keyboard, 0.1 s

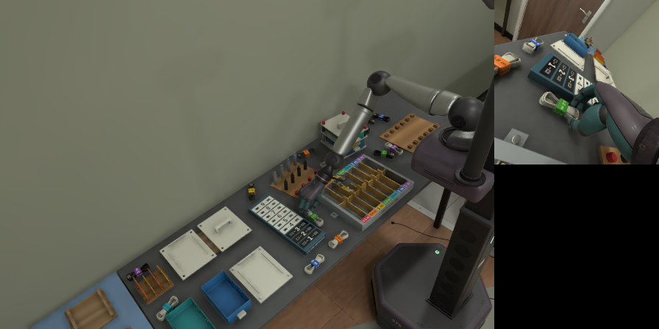R 103 1272 1098, -19 97 -14, -78 -24 -58, 23, tips 15 28 124, 24 66 125, 6 66 125, -10 40 63, -21 39 57. Base. Camera 1298, -8 66 74, 99 12 0

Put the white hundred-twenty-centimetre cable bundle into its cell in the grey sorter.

> r15 w1 x15 index 0 0 1
